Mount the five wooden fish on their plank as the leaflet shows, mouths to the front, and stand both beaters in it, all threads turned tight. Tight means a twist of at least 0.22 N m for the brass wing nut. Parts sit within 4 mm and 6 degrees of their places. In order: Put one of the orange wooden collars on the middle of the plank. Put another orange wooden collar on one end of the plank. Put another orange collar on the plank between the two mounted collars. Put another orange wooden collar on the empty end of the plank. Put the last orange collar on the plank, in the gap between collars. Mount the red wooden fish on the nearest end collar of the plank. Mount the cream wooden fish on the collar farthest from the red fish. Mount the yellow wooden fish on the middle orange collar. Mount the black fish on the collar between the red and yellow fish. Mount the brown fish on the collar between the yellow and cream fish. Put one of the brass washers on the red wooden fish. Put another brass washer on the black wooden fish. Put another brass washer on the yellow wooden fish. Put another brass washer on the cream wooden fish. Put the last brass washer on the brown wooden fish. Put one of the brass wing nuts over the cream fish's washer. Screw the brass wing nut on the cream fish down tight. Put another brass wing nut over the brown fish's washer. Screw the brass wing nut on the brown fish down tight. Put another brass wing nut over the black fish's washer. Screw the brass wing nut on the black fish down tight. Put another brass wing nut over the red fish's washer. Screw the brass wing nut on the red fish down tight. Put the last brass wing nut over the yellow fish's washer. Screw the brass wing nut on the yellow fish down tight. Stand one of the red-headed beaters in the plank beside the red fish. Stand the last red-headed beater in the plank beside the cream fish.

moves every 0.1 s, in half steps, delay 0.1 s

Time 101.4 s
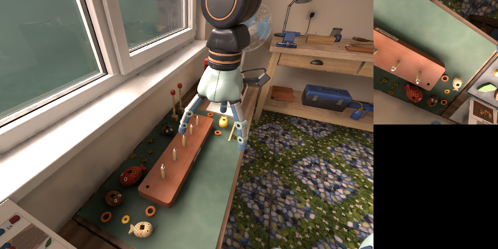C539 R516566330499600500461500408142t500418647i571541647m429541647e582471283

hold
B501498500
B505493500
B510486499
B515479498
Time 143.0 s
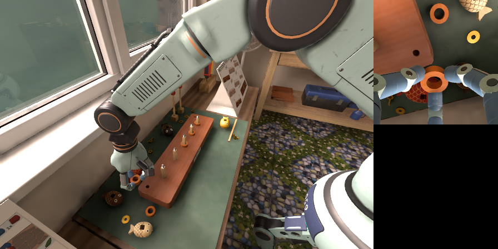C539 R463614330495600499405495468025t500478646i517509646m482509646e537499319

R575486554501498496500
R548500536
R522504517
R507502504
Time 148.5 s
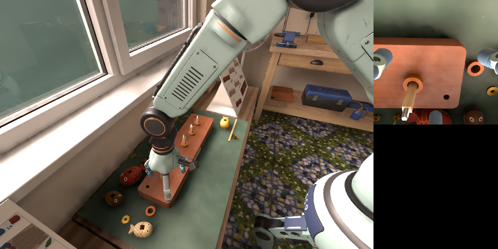C539 R482622329498600499421498439129t500425648i562535648m438535648e540494318

hold
hold
R505508484500494500500
R515518467500484500500
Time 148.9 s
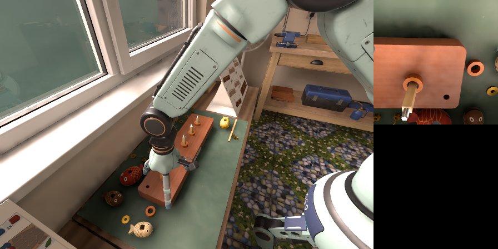C539 R482622329498600499421498439142t500418647i572541647m429541647e540494318

R522532448501464498500
R525540440502446497500
R520542451501450498500
R515536469501466498500
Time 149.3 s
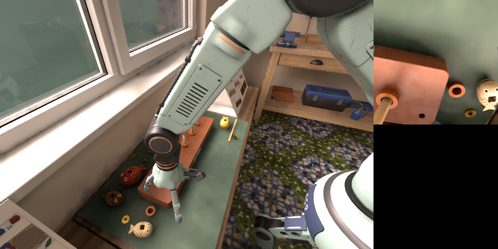C539 R487629318500600500443500418142t500418647i572541647m429541647e537497313

R507520486500484500500
hold
hold
hold
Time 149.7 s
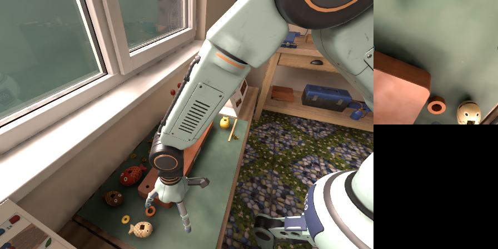C539 R488633315500600500452500412142t500418647i572541647m429541647e536498312

R503512499
R503522499
R501526498
R498524499
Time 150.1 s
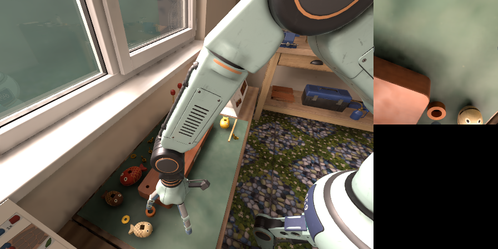C539 R488637315500600500452500412142t500418647i572541647m429541647e534500312

R500522500
R500516500
R500508500
R500504500
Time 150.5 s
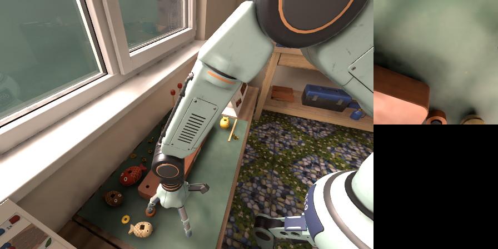C539 R488641315500600500452500412142t500418647i572541647m429541647e532503312

hold
hold
hold
R509500497
R520500492
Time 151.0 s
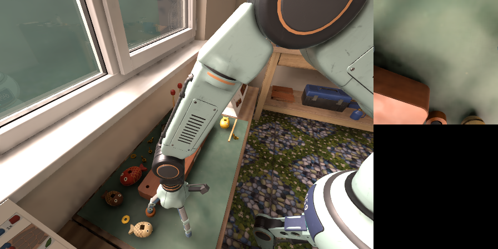C539 R489641315500600500452500412142t500418647i572541647m429541647e532503312

R527500489
R530500486
R533500486
R532500488
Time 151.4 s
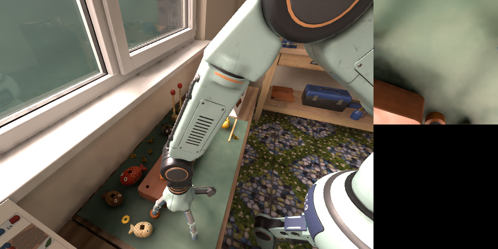C539 R495641312500600500452500412142t500418647i572541647m429541647e534500311

R529500488
R523500491
R513500494
R506500499
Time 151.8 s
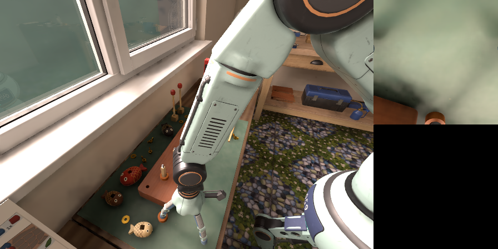C539 R500641310500600500452500412142t500418647i572541647m429541647e535498310

hold
hold
hold
R500496500t500511500i490494500m510494500
R500494500t500512500i489494500m511494500
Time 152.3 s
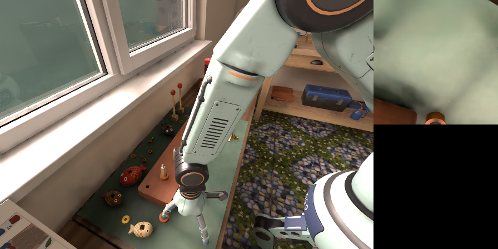C539 R501641310500600500452500412142t500418647i571541647m429541647e535498310

R500490500m509494499
R498488499t500507499i492495499m508495499
R498484499t500506500i491495500m509494500
R497482501t500505500i490494500m511494500
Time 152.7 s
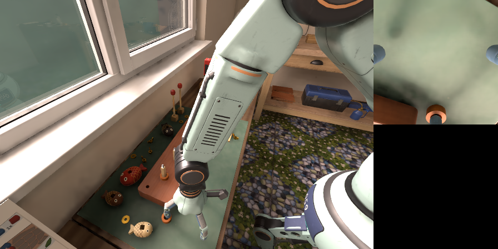C539 R501638310500600500452500412119t500432647i558534647m442533646e537496310

R494480501t500506500i490494500m511494500
R493480500t500507500i490494500m510494500
R491482499t500508500i490494500m510494500
R488484500t500508500i490494500m511494500
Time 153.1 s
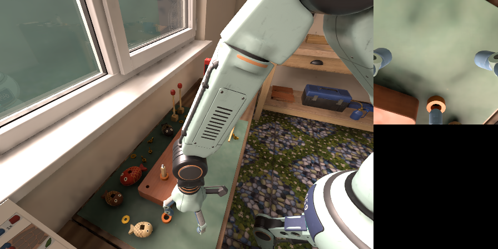C539 R499634310500600500452500412095t500440647i546527647m454526647e539494310

R484484499t500508500i490494500m510494500
R483486501t500509500i490494500m510494500
R480490501t500509500i489494500m510494500
R480492501t500511500i490494500m509495500
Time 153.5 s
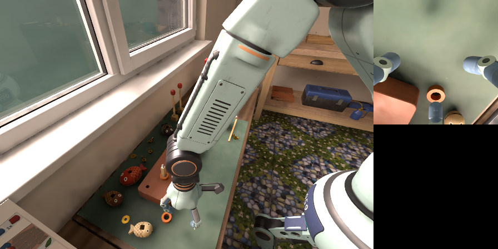C539 R496631310500600500452500412071t500450647i535520647m466519647e539493310

R481494500501504498500t500512500i495497500m505498500
R484496499501510498500t500512500i496498500m504498500
R484498499500514500500t500509500i499499500m501500500
R486500500499518502500t500503498i493496498m506496498
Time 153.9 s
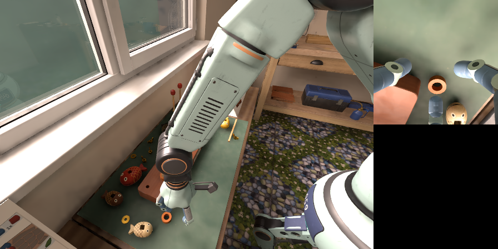C539 R492630310500600501447501415050t500464647i528516647m473516647e539494309

R486500500500522500500t500505500i499499500m501499500
R484498499500522500500t500504499i495497499m504497499
R482500498500524500500t500509498i492496497m508496497
R481500500500524500500t500501500i502501500m498501500
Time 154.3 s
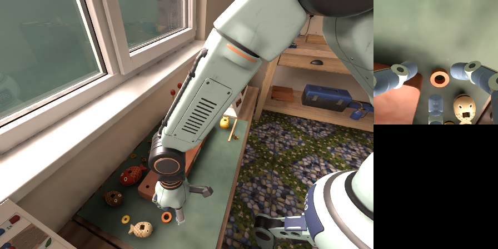C539 R489629309500600500434500425041t500469646i524513646m476514646e537495309

R481502500500522500500
R483502501500524500500m494503502
R483502501500524500500i503502501
R484504499500522500500
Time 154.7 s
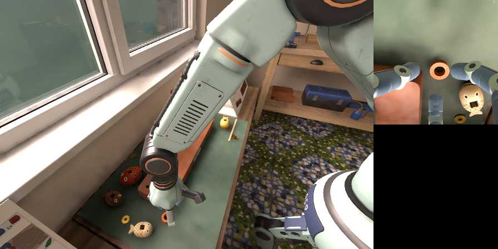C539 R485630309501600500422501438043t500470646i525515646m475515646e536498309

R484504499500520500500
R486504500500520500500
R490506501499518502500
R493506500499514502500
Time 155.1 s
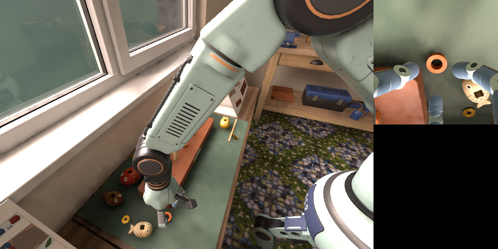C539 R481631309501600500413501451044t500470646i526515646m474515646e534500309

R493506500500510500500
R496506499500506500500
R498506499500504500500
R500506500
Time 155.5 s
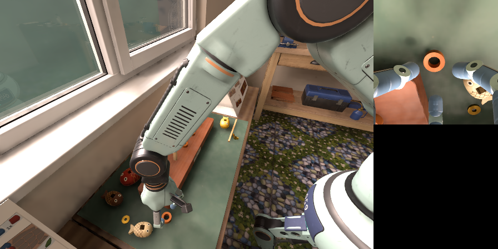C539 R480632309500600499410500457044t500470646i526515646m474515646e533501309

hold
hold
hold
R506518499502484501500
